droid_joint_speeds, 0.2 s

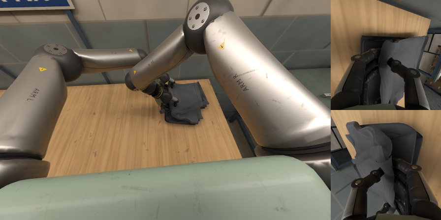R joints 111 -16 -136 87 -75 24 93, 502 -86 75, 5 -55 -83, 6 83 -55, 8, tips 0 -11 143, 23 11 146, 0 14 147, -23 12 146. L joints 94 9 -118 67 -32 21 -111, 661 -88 70, 11 -54 -84, -6 -84 53, 6, tips 0 10 143, 23 -10 146, 0 -14 146, -23 -10 145. Torso joints 706. Base. Head -5 57. Camera 126 -5 619, 54 -5 -84, -9 -100 0

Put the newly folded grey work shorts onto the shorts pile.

[0.00, 0.00, 0.00, 0.00, 0.05, 0.01, 0.03, 1.00, 0.000, 0.000, 0.000, 0.000, 0.000, 0.000, 0.000, 0.000, 0.000, 0.000, 0.000, 0.000, 0.01, 0.01, -0.02, 0.02, -0.02, -0.02, 0.00, 1.00, 0.000, 0.000, 0.000, 0.000, 0.000, 0.000, 0.000, 0.000, 0.000, 0.000, 0.000, 0.000, 0.001, 0.000, 0.000, 0.00, 0.00, 0.00]
